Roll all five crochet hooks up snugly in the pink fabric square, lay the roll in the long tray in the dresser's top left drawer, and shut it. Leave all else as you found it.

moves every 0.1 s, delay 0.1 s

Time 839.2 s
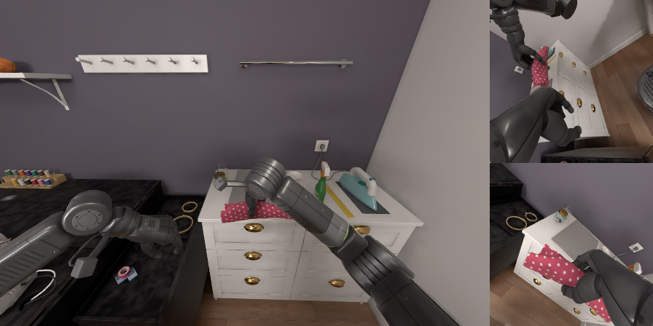C527 R502598351500600501493499600025t518532625i521572626m504571625r487568622l472575609e567592303 L443610323495598517404500472017t515476624i515431625m506457574r490460566l478460560e369588261

B506500499
B507501499
B508501500
B509501499
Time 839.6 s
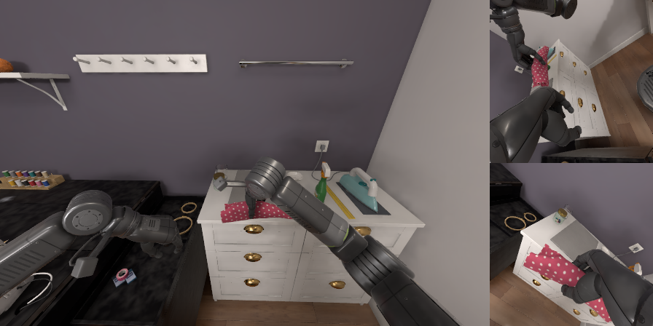C527 R502598351500600500493500600025t518532625i521572626m504571625r487568622l472575609e567592302 L443610323495598517404500472017t515476624i515431625m506457574r490460566l478460560e369588260

B510501499
B510501499
B510501499
B510501499
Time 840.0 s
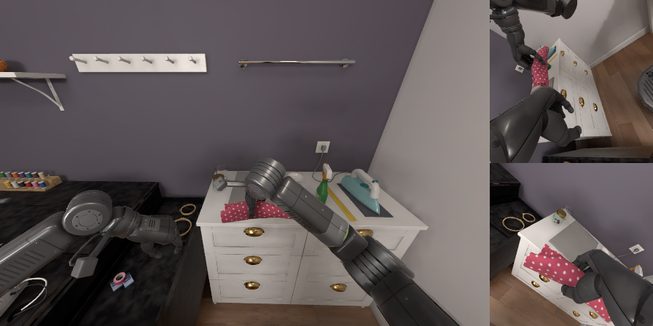C527 R502598351500600500493500600025t518532625i521572626m504571625r487568622l472575609e567592302 L443610323495599517404500472017t515476624i515431625m506457574r490460566l478460560e370588260

B510501499
B510501499
B509501499
B507501500
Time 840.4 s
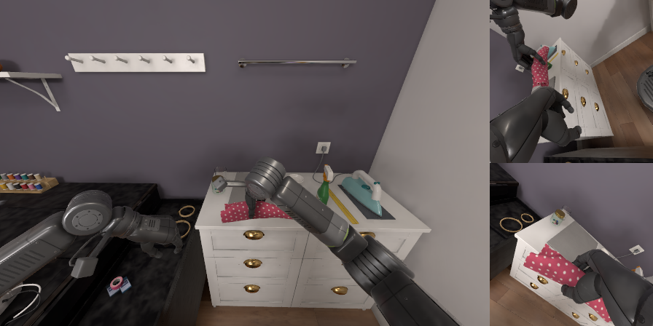C527 R502598351500600500493500600025t518532625i521572626m504571625r487568622l472575609e567592302 L443610323495598517404500472017t515476624i515431625m506457574r490460566l478460560e370588261

B506501500
B505501500
B504500499
B503500499
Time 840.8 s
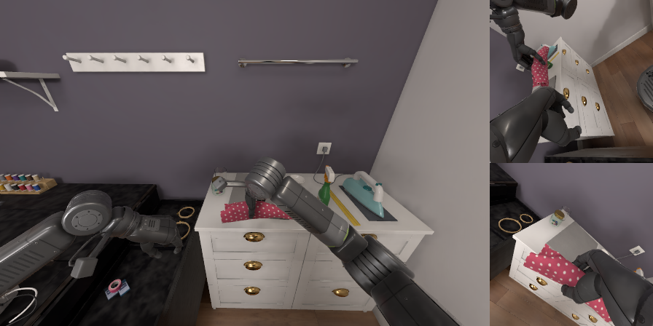C527 R502598351500600500493500600025t518532625i521572626m504571625r487568622l472575609e567592302 L443610323495598517404500472017t515476624i515431625m506457574r490460566l478460560e370588260

hold
B501500500
B502500500
B504501500
